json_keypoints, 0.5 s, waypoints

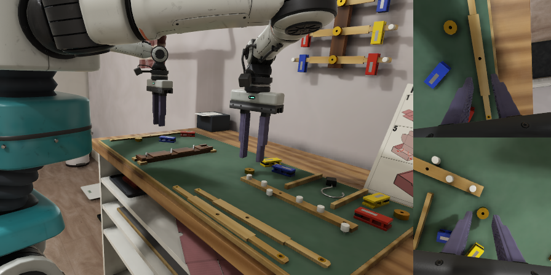R 459 -308 66, 0 0 -100, -1 100 0, 38. L 572 180 67, -1 0 -100, 24 97 0, 34. Base. Camera -180 -663 279, 76 61 -23, 63 -78 4
{"right": {"points": [459.4, -308.0, 185.5, 459.4, -336.7, 65.4, 458.9, -278.6, 65.6]}, "left": {"points": [573.1, 180.0, 187.1, 578.5, 206.2, 67.0, 565.6, 153.6, 67.2]}, "base": [0.0, 0.0, 0.000]}

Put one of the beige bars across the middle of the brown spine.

{"right": {"points": [458.8, -307.6, 186.5, 459.2, -336.3, 66.4, 458.8, -278.2, 66.5]}, "left": {"points": [574.5, 178.9, 180.0, 581.1, 205.1, 60.0, 568.0, 152.6, 60.0]}, "base": [-0.2, 0.0, 0.000]}
